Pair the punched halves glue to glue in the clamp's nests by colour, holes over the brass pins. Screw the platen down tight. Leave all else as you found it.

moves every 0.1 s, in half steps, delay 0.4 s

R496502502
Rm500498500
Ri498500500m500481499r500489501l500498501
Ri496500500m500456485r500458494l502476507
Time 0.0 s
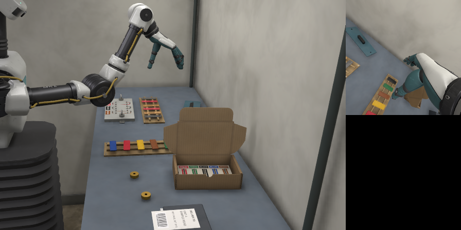C522 R493582586500600500597500524096t515488623i521606624m504606625r487607622l472604602e435595541

Ri495500500m502445462r502437467l506446496
Rm502458456r503449447l507439468
Ri498500500m502482468r502476456l505461455
Rr501496479l501489465
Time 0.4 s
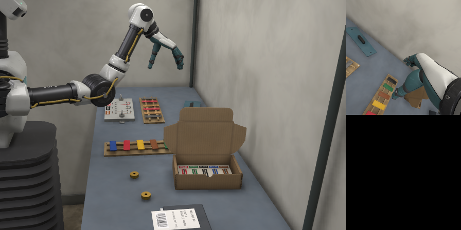C522 R493583586499600500597500524096t515488623i520606624m504594625r487600622l472602603e435595541

Rm500499494l500501483
Rm500500496r500500498
R496496502r500501496l501500497
R496484500e505484488
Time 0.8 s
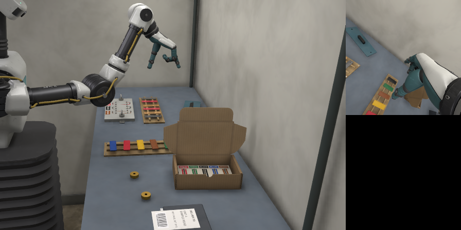C522 R493583586499600500597500524072t515488623i516605624m506544579r490540571l478538566e435595541

R494468501r500500498e502468487
R494454501r500500499e501452486
R496450502499500498500e502444483
R498450501e502444483
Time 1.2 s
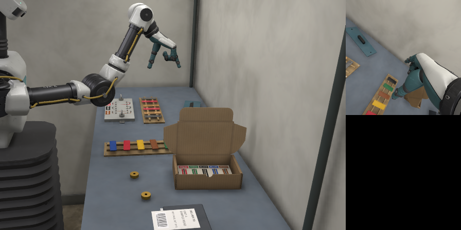C522 R493581586499600500597501524072t515488623i516605624m506544575r490540567l479539560e435594541

R496456502e500450484
R496462502e501454486
R496464502e501456486
R497464504e501456486
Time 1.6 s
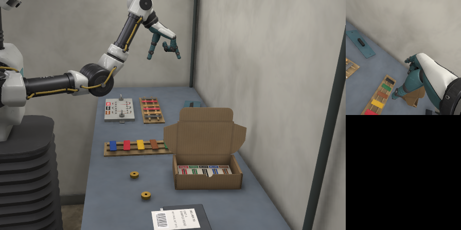C522 R493571586501600500597499524072t515488623i516605624m506544575r490540567l479539560e434582539

R497464504e501456486
R496462502e503456485
R496464502e504458486
R498468501e504462486
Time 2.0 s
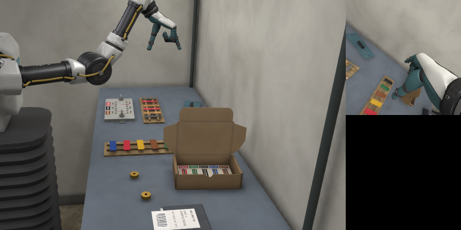C522 R493563585500600500597500524072t515488623i516605624m506544575r490540567l479539560e433575539

R498466501e504460486
R498466501e504460486
R497466504e503460489
R497466504501500502500e504458486
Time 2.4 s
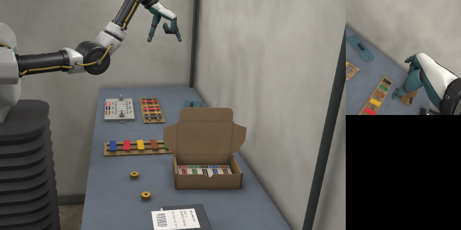C522 R493556586500600500597500524072t515488623i516605624m506544575r490540567l479539560e432566538

R496470502e503464489
R498480501e503476489
hold
hold
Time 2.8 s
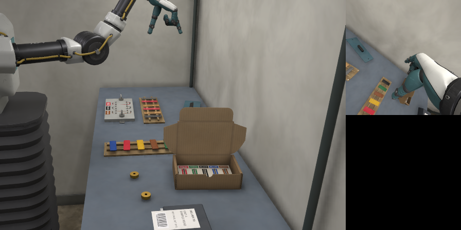C522 R493548586500600500597500524072t515488623i516605624m506544575r490540567l479539560e431558537

hold
hold
hold
R496500500t500501500i500499500
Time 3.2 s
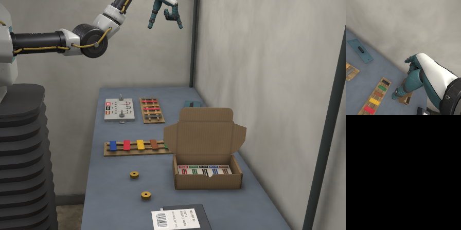C522 R493545586499600501597501524072t515488623i516605624m506544575r490540567l479539560e430552537

R492502490t500512501i500489501
R490504482i500488501
R491502484t500515501i500485501
Rt500513500i500486500
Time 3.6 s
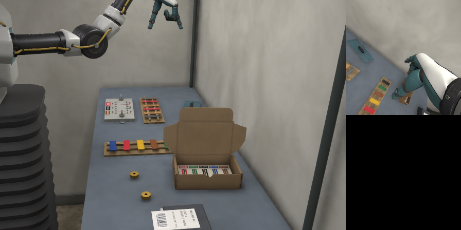C522 R493545586499600501597500524071t515488623i516605624m506544575r490540567l479539560e430552537

Rt500513500i500486500
Rt500513500i500488500
R496500502t500512500i500495500
Rt500504500i500495500
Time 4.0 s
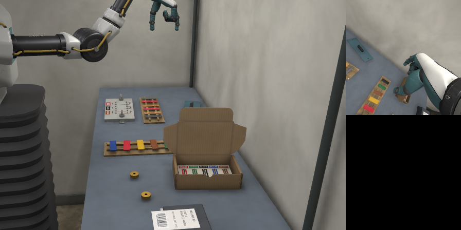C522 R492545583500600501597500524046t515505624i516587625m506544575r490540567l479539560e431555537

Rt500502500i499496500
R495500503t500502500
Rt500508499i500493499m500500499r500500499l500500499
Rt500502500i500499500
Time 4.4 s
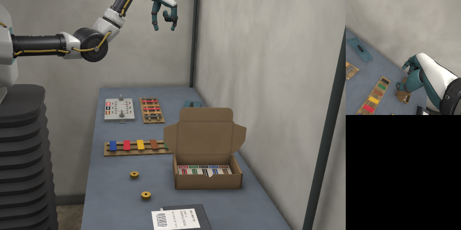C522 R492545583499600501597500524028t515518624i516577625m506544575r490540567l479539560e431555537

R495500503t500509499i501491499m500500499r500500498l500500499
Rt500498500i500502500m500500501r500500501
Rm500500501r500500501
Ri499505501r500500501l500500501
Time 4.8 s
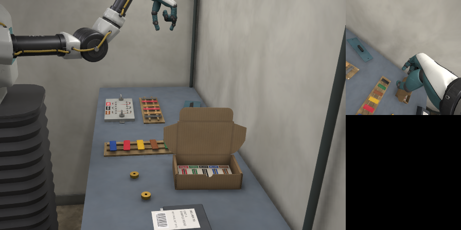C522 R492545583499600501597500524020t515523624i515571625m506544574r490540566l479539559e430555537

R499502498500502500500
R505506493500506500500
R512510484500508500500
R517514477503512501500
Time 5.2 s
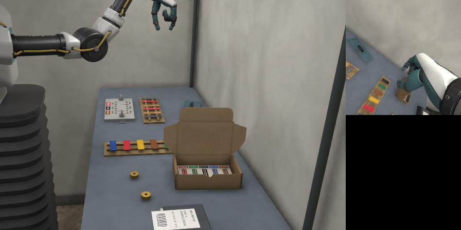C522 R492545583499600501597500524022t515521624i515573625m506544574r490540566l479539559e430555537

R521516468503516501500
R528522460503520501500
R533526452503524501500
R537530443504528500500
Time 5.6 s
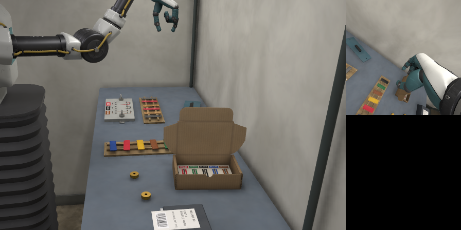C522 R495547580499600501598501518023t515521624i515574626m506544574r490540566l479539560e431556535

R539532433504530500500
R542536422504534500500
R544538414506538499500
R545542404506542499500
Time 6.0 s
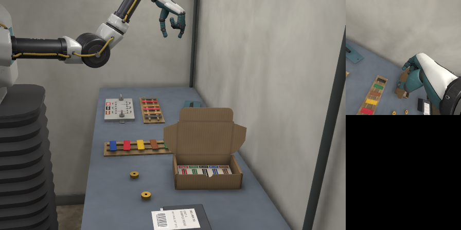C522 R501551572499600504600501505023t515521624i515574626m506544574r490540566l479539560e433558532

R544546394505544497500
R544548385503546496500
R541548375502548495500
R536548362501552493500
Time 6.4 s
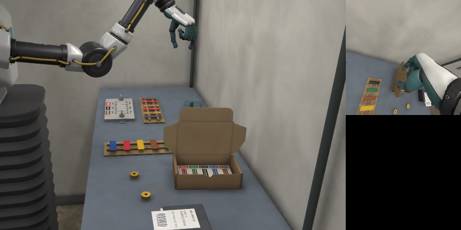C522 R510558555500600508598501480023t515521624i515574626m506544574r490540566l479539560e437564524

R528548352500554491500
R522546344498556488500
R516544338497558486500
R507540330495560482500
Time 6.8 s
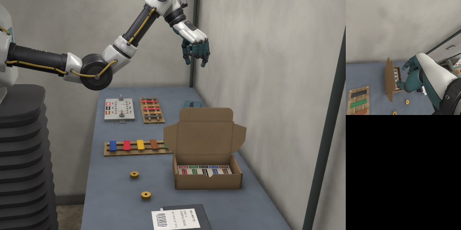C522 R520567531506599510586500449023t515521624i515574626m506544574r490540566l479539560e440570512

R496534322491560480500
R485524319487558477500
R476516315486558474500
R467506311482558471500
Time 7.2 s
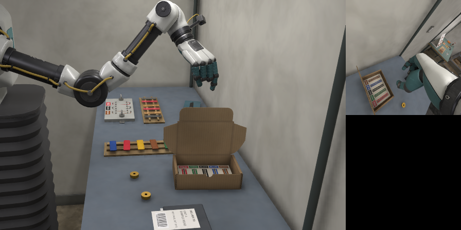C522 R526578494520598503555492417023t515521624i515574626m506544574r490540566l479539560e440580491

R456492312477556467500
R446476315473554463500
R441456318466552455500
R439434323454546445500
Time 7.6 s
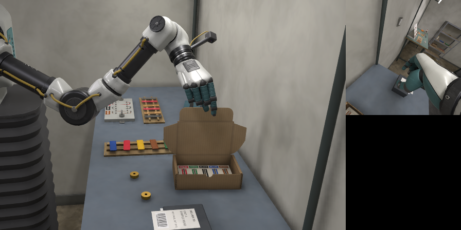C522 R523581455534592483514477404023t515521624i515574626m506544574r490540566l479539560e435586471

R447410342443534438500
R460392378435516435500
R478382419430498438500
R495386462429482446500
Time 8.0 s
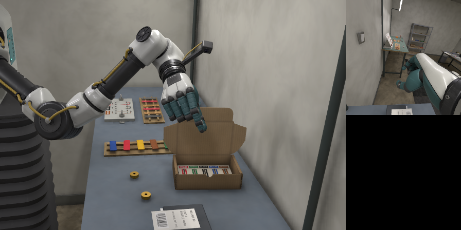C522 R515574420547576454475461411023t515521624i515574626m506544574r490540566l479539560e428587456

R511398499431470454500
R518414529436460462500
R524432551440454474500
R524448569442448482500
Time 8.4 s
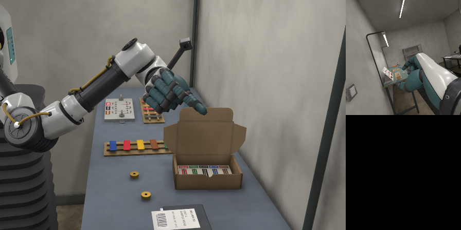C522 R510547395567516428447443438023t515521624i515574626m506544574r490540566l479539560e415587437

R525464582444442490500
R524482589449438498500
R520500594454438507500
R517516593458440514500
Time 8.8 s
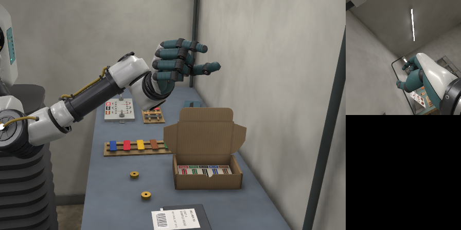C522 R516530405585473455451429449023t515521624i515574626m506544574r490540566l479539560e409587432

R512530587464444522500
R507542579470450528500
R502548570475456534500
R499556560478462539500
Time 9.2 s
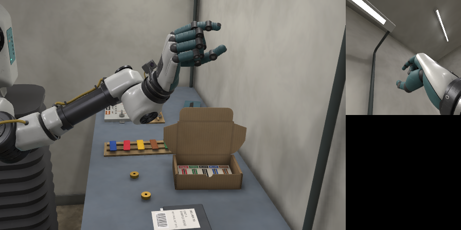C522 R521529425595469504473413460023t515521624i515574626m506544574r490540566l479539560e404587428

R495560549483470544500
R492564539487478543500e483498486
R489562529490484544500e484500488
R487566518492492548500e484500488
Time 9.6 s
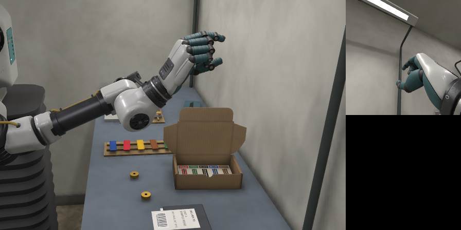C522 R524540440592495538506404474023t515521624i515574626m506544574r490540566l479539560e400587425

R484562509494498547500
R482558501496506543500
R483556494499510539500
R482552485500516537500
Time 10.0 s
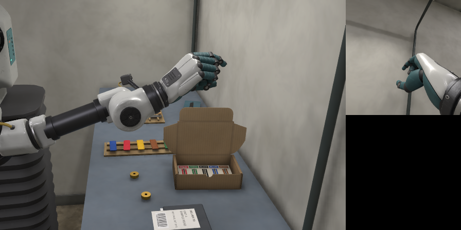C522 R525554445585523548535408483023t515521624i515574626m506544574r490540566l479539560e398587424

R482546480499518532500
R481542474502522529500
R484536470502524524500
R484530468502528520500
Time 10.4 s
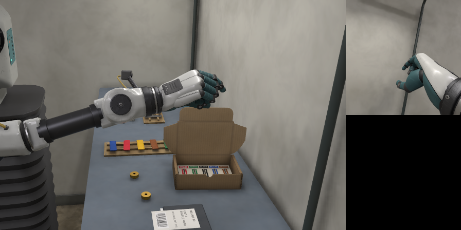C522 R523568443575550542562423482023t515521624i515574626m506544574r490540566l479539560e394585421

R483522468501528515500
R482516467502528512500
R482512467502526508500
R483508468502526504500
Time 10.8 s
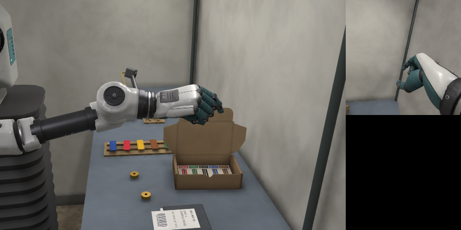C522 R522576436571563530570435470023t515521624i515574626m506544574r490540566l479539560e392583419

R482504471501526502500
R483500473503524501500
R482496476502520499500
R483496477501518497500
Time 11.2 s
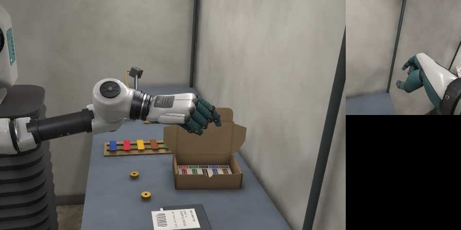C522 R520579429572567519568440457023t515521624i515574626m506544574r490540566l479539560e390581417

R483494482500518496500
R484494484500516496500
R486494487500514496500
R487494489500510496500
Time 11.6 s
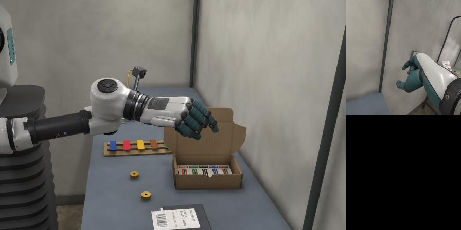C522 R518579423574567509560441446023t515521624i515574626m506544574r490540566l479539560e389579416

R489494492500508496500
R490494494500506496500
R491496496501504497500
hold
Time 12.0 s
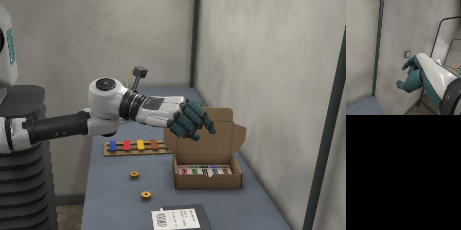C522 R516577419577564500551439440023t515521624i515574626m506544574r490540566l479539560e388579416

hold
hold
hold
hold
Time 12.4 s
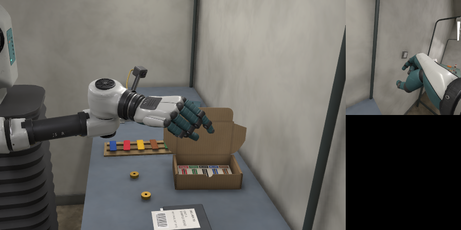C522 R515576418578563498548438438023t515521624i515574626m506544574r490540566l479539560e388578415

R491498500
hold
hold
R492500502
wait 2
B500501501
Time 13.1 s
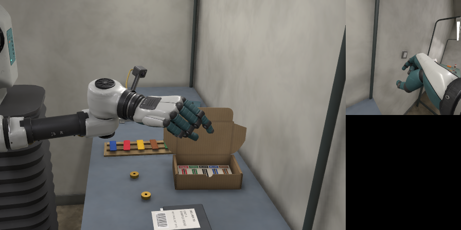C522 R515576418578563498548438438023t515521624i515574626m506544574r490540566l479539560e388576414

B501505504
R494498501 B503511509
B506519516
B508527523
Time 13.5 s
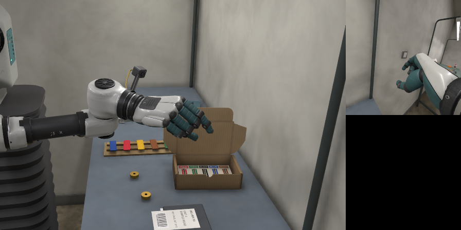C522 R515577418578563498548438438023t515521624i515574626m506544574r490540566l479539560e388576414

B510534529
B512541535
B513547540
R489498501 B514553545
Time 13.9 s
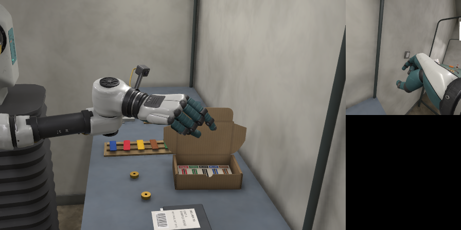C522 R519577428578563501551439439023t515521624i515574626m506544574r490540566l479539560e392576423

R488498500500502500500 B515557548
B516561552
B517566555
B517569558
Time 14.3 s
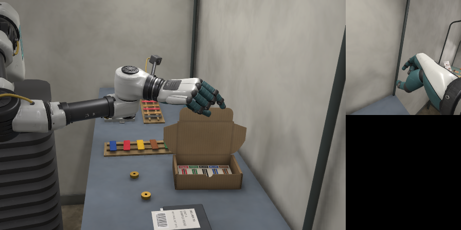C522 R529577466577563509556438445023t515521624i515574626m506544574r490540566l479539560e404575448

B517570559
B518573561
R486496475 B518573561
R485498472500502500500 B517572560
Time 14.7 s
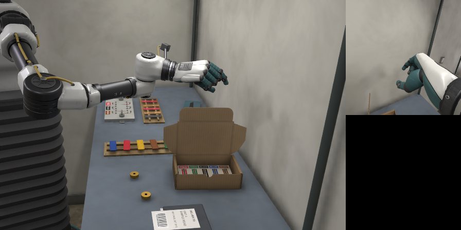C522 R536577513575563519563439452023t515521624i515574626m506544574r490540566l479539560e414575475

B516570559
R483496477 B517569558
B517567556
R482494485499502498500 B516564553
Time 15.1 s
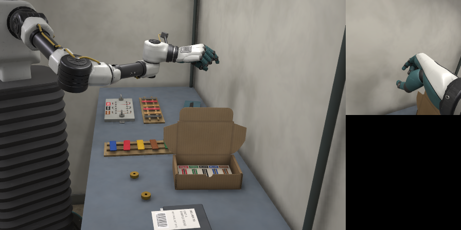C522 R535577587570563533571438466023t515521624i515574626m506544574r490540566l479539560e423571527

R483494482 B514559550
B514554546
R490496478 B513549541
R490498478 B511542535
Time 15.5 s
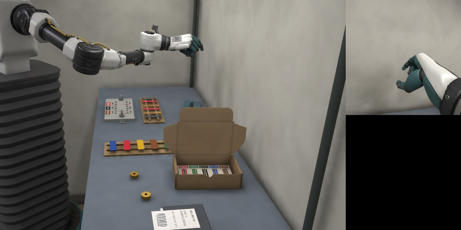C522 R523577645564563543575438478023t515521624i515574626m506544574r490540566l479539560e422571568

R492498486506500503500 B509536531
R490494485500500500500 B508528524
B506522518
R492498482 B504514512
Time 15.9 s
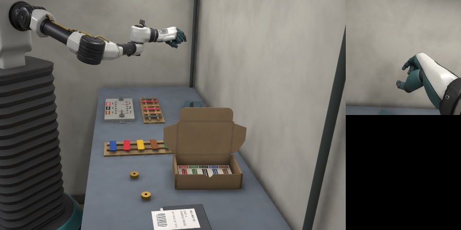C522 R506577689559563551577438487023t515521624i515574626m506544574r490540566l479539560e416571598

B502507506
hold
hold
hold
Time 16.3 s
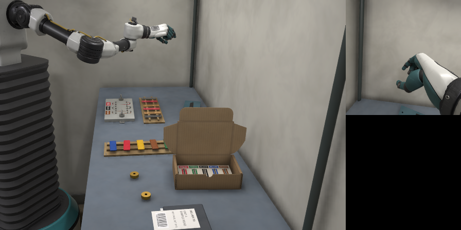C522 R495577711555563554578438492023t515521624i515574626m506544574r490540566l479539560e412575613

R490494485
hold
R490494482
hold
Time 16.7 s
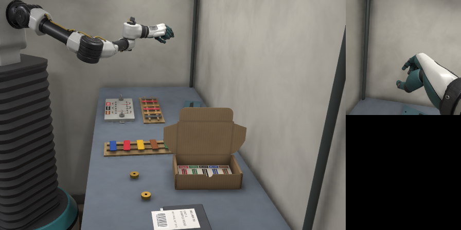C522 R495577712555563555578438493023t515521624i515574626m506544574r490540566l479539560e412575614

R494494481
hold
R492496482
R490512478505508502500
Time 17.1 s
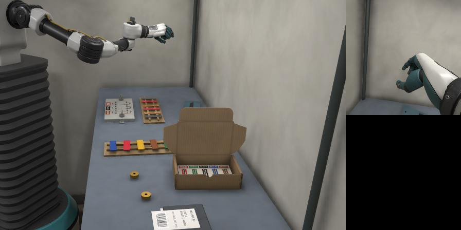C522 R494577712555563555578438493023t515521624i515574626m506544574r490540566l479539560e412574613

R487552459516526509500
R479590445528544517500
R466604443531550519500
R454604450533552518500
